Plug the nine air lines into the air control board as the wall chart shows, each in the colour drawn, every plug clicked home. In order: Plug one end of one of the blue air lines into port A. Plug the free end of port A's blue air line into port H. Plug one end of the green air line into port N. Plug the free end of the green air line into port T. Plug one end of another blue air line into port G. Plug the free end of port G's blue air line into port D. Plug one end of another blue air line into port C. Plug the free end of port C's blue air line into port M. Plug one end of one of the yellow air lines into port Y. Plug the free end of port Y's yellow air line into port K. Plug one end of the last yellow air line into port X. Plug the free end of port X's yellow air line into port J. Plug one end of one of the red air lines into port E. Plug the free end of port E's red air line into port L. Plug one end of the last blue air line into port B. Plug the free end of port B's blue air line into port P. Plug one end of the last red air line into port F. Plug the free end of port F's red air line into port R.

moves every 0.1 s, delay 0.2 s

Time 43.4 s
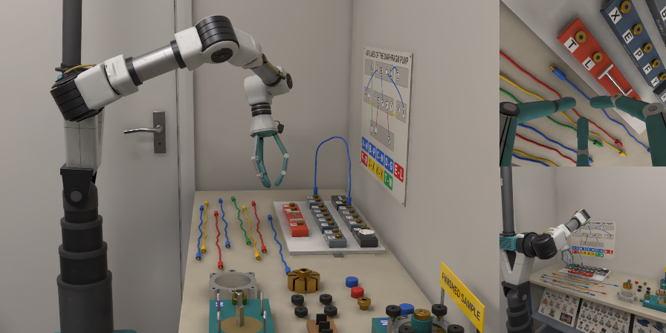C512 R514614724512592464521462410022t500483700i515509699m485509699e478507675

R480512461492535484500e505515484
R481513462492534483500e506519484
R481515463492533481500e505516490
R481517463491533480500e504512497
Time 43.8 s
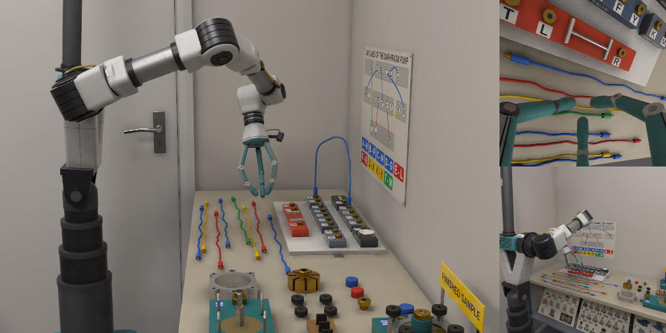C512 R507618710510587451476455414022t500483700i515509699m485509699e479511670

R482518465491531480500e504512499
R483519468492529481500e506521493
R485518473493525483500e506522492
R488515477494520485500
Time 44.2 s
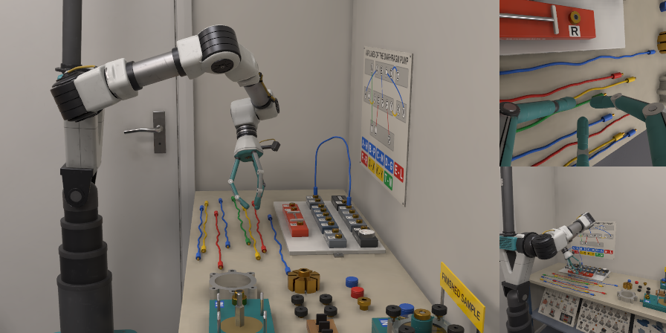C512 R501623696508579440437458435022t500483700i515509699m485509699e481516668

R492509486496513490500
R495504493
R498501498499502498500
R499499500
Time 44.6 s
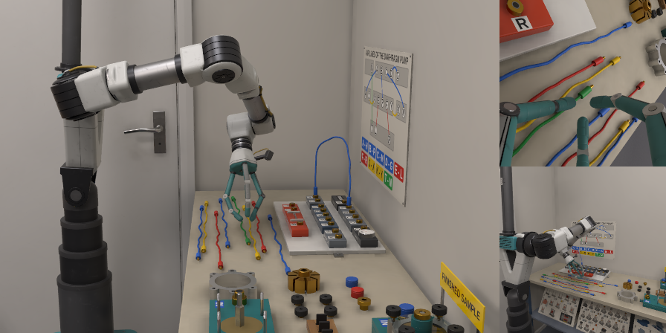C512 R498628688507575434418466453022t500483700i515509699m485509699e482520667

hold
hold
R499506491504493501500
R498514482507487502500e497506463
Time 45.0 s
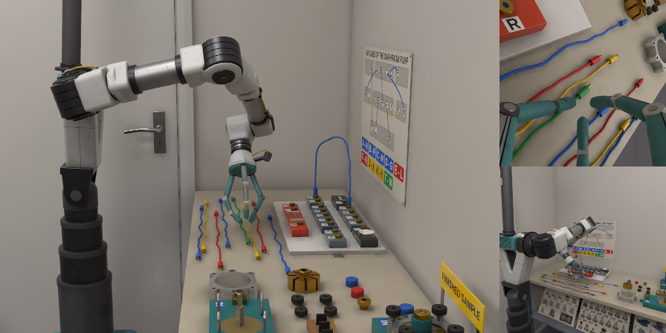C512 R498628688507574433418466454022t500483700i515509699m485509699e482520667

R497521475509483502500
R497524475508483501500e494526445
R499523482506488500500e495528457
R499521490503493500500
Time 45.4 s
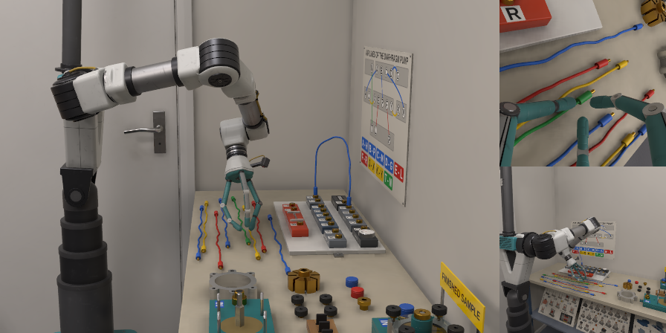C512 R498635682516580442427469439022t500483700i515509699m485509699e480523654

R500513497
hold
hold
Rt500496501m498499501
